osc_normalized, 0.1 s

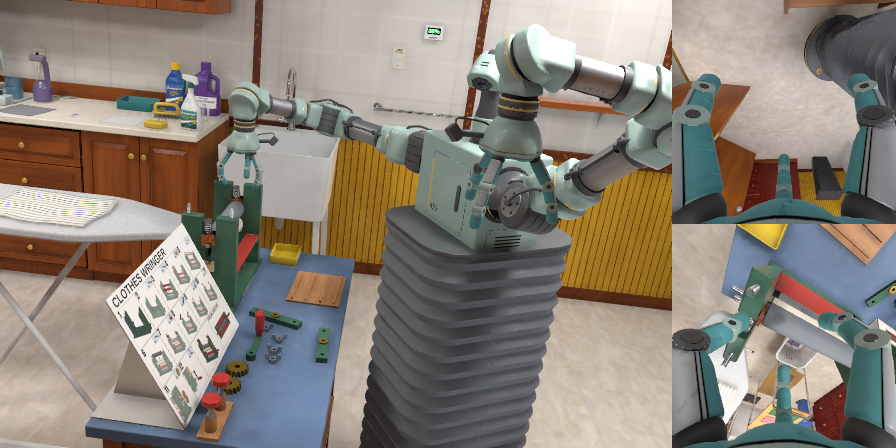R 445 -541 291, -1 -5 -100, 48 88 -4, 86, tips 0 -51 146, 45 25 147, -44 25 146. L 271 408 528, 0 0 -100, 0 -100 0, 142, tips 0 82 147, 71 -41 147, -71 -41 147. Base. Camera 898 1199 840, -38 -86 -35, -92 37 9

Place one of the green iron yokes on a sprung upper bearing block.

[-0.018, 0.160, -0.009, -0.003, -0.001, -0.035, -0.22, 0.000, 0.000, 0.000, 0.000, 0.000, 0.000, 0.000, 0.000, 0.000, 0.000, 0.000, 0.000, 0.000, 0.000, 0.000, -1.00, 0.000, 0.000, 0.000, 0.000, 0.000, 0.000, 0.000, 0.000, 0.000, 0.000, 0.000, 0.000]
